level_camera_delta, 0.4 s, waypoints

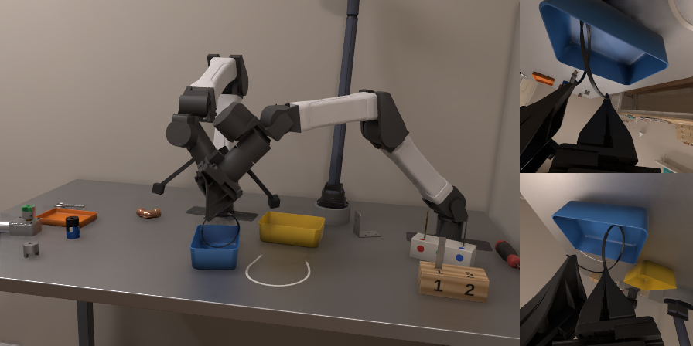R -83 333 1058, 57 75 -33, -6 44 89, 0. L -93 332 1004, -69 72 -10, 21 7 -98, 0. Camera 434, 1 23 97, 100 -3 0

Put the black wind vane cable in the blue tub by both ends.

R499529478499498500500 L498518477499500502500
